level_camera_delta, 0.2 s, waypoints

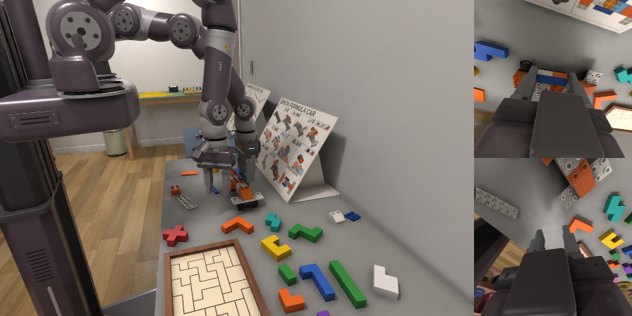R -65 351 658, -1 100 0, 97 1 -23, 38. L 20 377 809, 0 100 0, 31 0 -95, 63. Base. Camera 447, -1 37 93, 100 3 0

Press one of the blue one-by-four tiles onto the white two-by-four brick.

R500500500 L500500501500500500515 B500500500
